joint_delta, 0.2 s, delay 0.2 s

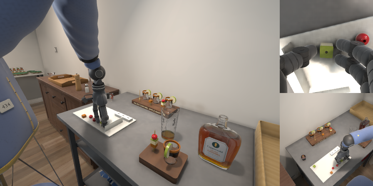R joints 126 28 -113 133 -65 20 88, 535 -60 34, 0 0 -100, -26 97 0, 32, tips 0 -28 177, 15 26 178, -15 26 178. Torso joints 448. Base. Camera 529 -701 401, 31 90 -32, 95 -32 1

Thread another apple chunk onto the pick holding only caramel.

R498500500501501497500491t500505500i500495500m500495500 B500500500
